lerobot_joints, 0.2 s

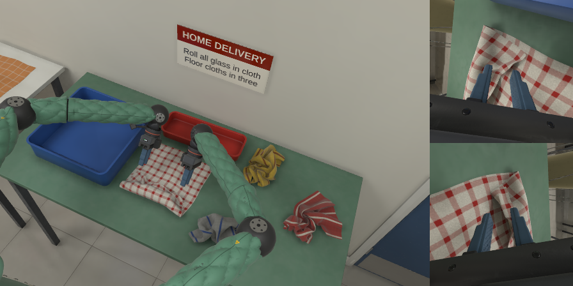R joints 82 26 -96 76 115 -105 -39, 782 -91 926, -64 -3 -77, -77 -3 64, 28. L joints 84 28 -99 78 118 -102 -32, 779 111 925, -64 -3 -77, 76 13 -64, 29. Torso joints 716. Camera 115 -472 2140, 58 24 -78, 47 -88 8
{"right_j1.pos": 82.3, "right_j2.pos": 25.7, "right_j3.pos": -96.2, "right_j4.pos": 76.4, "right_j5.pos": 114.8, "right_j6.pos": -105.4, "right_j7.pos": -39.4, "right_grip.pos": 26, "left_j1.pos": 83.7, "left_j2.pos": 28.4, "left_j3.pos": -98.7, "left_j4.pos": 77.9, "left_j5.pos": 118.1, "left_j6.pos": -101.8, "left_j7.pos": -31.9, "left_grip.pos": 26, "t1.pos": 716.3}

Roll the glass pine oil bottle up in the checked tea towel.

{"right_j1.pos": 83.1, "right_j2.pos": 25.9, "right_j3.pos": -96.2, "right_j4.pos": 77.6, "right_j5.pos": 113.7, "right_j6.pos": -105.4, "right_j7.pos": -39.7, "right_grip.pos": 28, "left_j1.pos": 84.9, "left_j2.pos": 28.9, "left_j3.pos": -99.3, "left_j4.pos": 79.1, "left_j5.pos": 118.4, "left_j6.pos": -101.1, "left_j7.pos": -31.4, "left_grip.pos": 26, "t1.pos": 717.1}
